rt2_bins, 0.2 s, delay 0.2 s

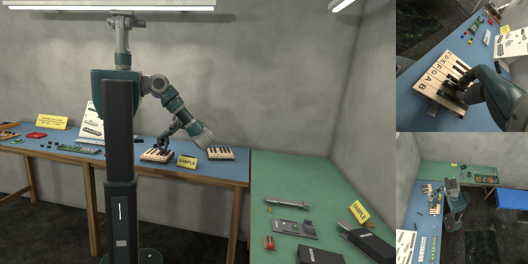R 297 -188 61, -4 -5 -100, 31 95 -6, 6, tips 15 36 124, 23 58 125, 6 57 125, -10 43 56, -22 42 50. Base. Camera -1089 -217 590, 95 -13 -28, -12 -99 5

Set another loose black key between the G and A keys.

0 128 128 126 129 128 128 255 128 128 128 128 128 128 128 128 128 128 128 128 128 128 128 128 128 128
